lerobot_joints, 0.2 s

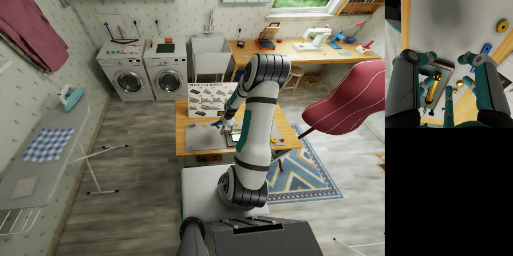R joints 13 43 114 -6 22 28, 509 -106 105, 1 -5 -100, 81 -58 4, 74, tips 0 -52 147, 41 -13 147, 24 33 147, -24 34 147, -41 -13 147. Torso joints 889. Base. Camera 3 195 941, 53 -5 -84, -9 -100 1
{"j1.pos": 12.9, "j2.pos": 42.7, "j3.pos": 114.2, "j4.pos": -6.2, "j5.pos": 22.3, "j6.pos": 28.3, "grip.pos": 47, "thumb_x.pos": 0.0, "thumb_y.pos": -52.1, "thumb_z.pos": 146.8, "index_x.pos": 40.7, "index_y.pos": -13.4, "index_z.pos": 147.1, "middle_x.pos": 23.8, "middle_y.pos": 33.0, "middle_z.pos": 146.9, "ring_x.pos": -24.3, "ring_y.pos": 33.7, "ring_z.pos": 147.0, "little_x.pos": -40.5, "little_y.pos": -12.8, "little_z.pos": 147.1, "t1.pos": 889.5, "forward.pos": 0.0, "left.pos": 0.0, "turn_left.pos": 0.0}

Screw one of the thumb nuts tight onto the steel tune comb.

{"j1.pos": 10.5, "j2.pos": 43.7, "j3.pos": 112.3, "j4.pos": -4.5, "j5.pos": 23.2, "j6.pos": 16.0, "grip.pos": 34, "thumb_x.pos": 0.0, "thumb_y.pos": -41.1, "thumb_z.pos": 146.8, "index_x.pos": 28.7, "index_y.pos": -9.3, "index_z.pos": 147.1, "middle_x.pos": 16.8, "middle_y.pos": 23.0, "middle_z.pos": 146.9, "ring_x.pos": -17.3, "ring_y.pos": 23.7, "ring_z.pos": 147.0, "little_x.pos": -28.5, "little_y.pos": -9.8, "little_z.pos": 147.1, "t1.pos": 889.5, "forward.pos": 0.0, "left.pos": 0.2, "turn_left.pos": 0.0}
